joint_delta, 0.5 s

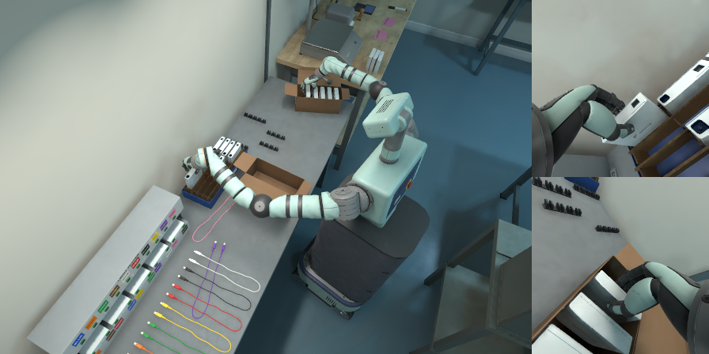R joints 69 62 -48 54 119 -74 -15, 645 -385 101, -3 -2 -100, 81 59 -3, 18, tips 13 24 104, 20 54 106, 5 54 105. L joints 67 51 -25 54 71 -81 43, 698 421 143, 4 -1 -100, -97 -24 -3, 18, tips 13 -23 104, 20 -54 105, 5 -54 106. Torso joints 236. Base. Camera -84 922 1348, 35 -46 -81, -77 -64 3

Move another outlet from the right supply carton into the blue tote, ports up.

R589525508494539387578485t502515495i499492498m499494498 L491468481456467538478485t502486496i499507498m499508497 B500500500
